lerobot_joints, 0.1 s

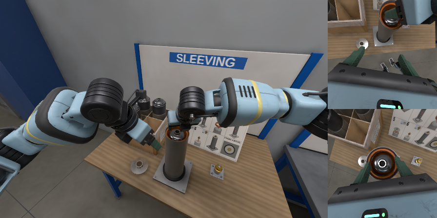R joints 111 27 -97 108 -111 78 -102, 506 -65 1089, 49 6 -87, 12 -99 0, 67. L joints 87 30 -59 125 73 -98 45, 400 59 1134, 33 -29 -90, -66 -75 0, 95. Torso joints 501. Base. Camera 124 0 1444, 82 0 -57, 0 -100 0
{"right_j1.pos": 111.5, "right_j2.pos": 26.7, "right_j3.pos": -96.7, "right_j4.pos": 108.2, "right_j5.pos": -111.2, "right_j6.pos": 77.7, "right_j7.pos": -101.8, "right_grip.pos": 61, "left_j1.pos": 87.3, "left_j2.pos": 29.9, "left_j3.pos": -59.2, "left_j4.pos": 125.4, "left_j5.pos": 72.7, "left_j6.pos": -98.5, "left_j7.pos": 45.2, "left_grip.pos": 86, "t1.pos": 500.6, "forward.pos": 0.0, "left.pos": 0.0, "turn_left.pos": 0.0}

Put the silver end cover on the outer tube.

{"right_j1.pos": 113.6, "right_j2.pos": 33.1, "right_j3.pos": -96.4, "right_j4.pos": 109.0, "right_j5.pos": -105.2, "right_j6.pos": 78.7, "right_j7.pos": -106.7, "right_grip.pos": 61, "left_j1.pos": 81.7, "left_j2.pos": 32.4, "left_j3.pos": -63.0, "left_j4.pos": 123.5, "left_j5.pos": 65.7, "left_j6.pos": -95.5, "left_j7.pos": 45.6, "left_grip.pos": 78, "t1.pos": 500.7, "forward.pos": 0.0, "left.pos": 0.0, "turn_left.pos": 0.0}
